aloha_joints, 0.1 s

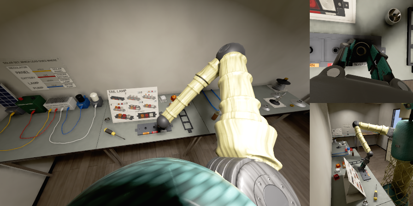R joints 109 41 27 135 -143 -64 -40, 539 -269 51, 40 -21 -89, -48 -88 0, 44. Torso joints 807. Base. Head -22 46. Camera 125 -31 806, 64 -26 -72, -37 -93 0
[1.904, 0.723, 0.477, 2.358, -2.499, -1.123, -0.697, 0.40, 0.807, 0.000, 0.000, 0.000, -0.383, 0.804]

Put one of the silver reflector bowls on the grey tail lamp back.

[1.897, 0.720, 0.482, 2.357, -2.500, -1.128, -0.693, 0.38, 0.808, 0.000, 0.000, 0.000, -0.382, 0.804]
